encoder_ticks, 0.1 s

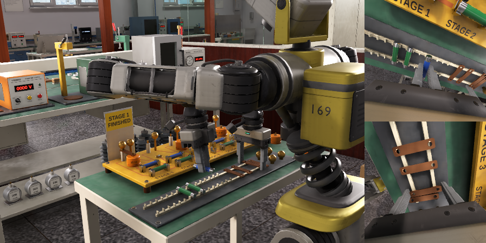R joints 75 39 -102 133 67 -83 4, 269 -111 16, 0 0 -100, 100 4 0, 77. L joints 95 35 -111 127 -87 71 -82, 279 97 59, -17 -3 -98, 16 -99 0, 12. Torso joints 390. Base. Camera -460 820 483, 73 -63 -27, -66 -75 -3
2898,2495,891,3563,2805,1102,2098,77,3131,2448,785,3490,1056,2859,1115,12,390,0,0,2048

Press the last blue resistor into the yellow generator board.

2897,2495,891,3563,2804,1102,2098,67,3131,2448,785,3490,1056,2859,1115,0,390,0,0,2048
